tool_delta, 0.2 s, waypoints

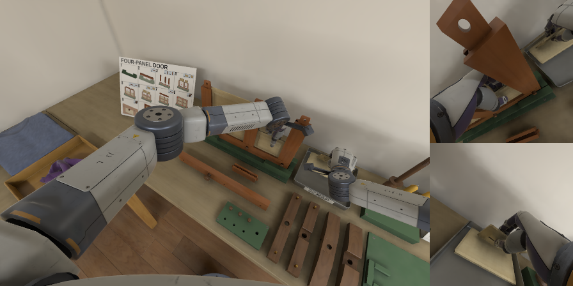R 476 619 428, 30 84 45, 44 -54 72, 6, tips 16 35 125, 21 57 126, 4 56 125, -10 41 66, -21 39 60. L 232 551 464, -5 100 -8, -57 -10 -82, 5, tips 15 -37 124, 22 -58 126, 4 -57 126, -10 -40 66, -22 -39 59. Base. Head 4 50. Camera 697, 0 77 64, 100 0 0

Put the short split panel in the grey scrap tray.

R500501499500500500503t500498499i499504500m499504500l500500500 L500500495499501500504t500503500i500496500m500496500r500500500l500501500 B500500500
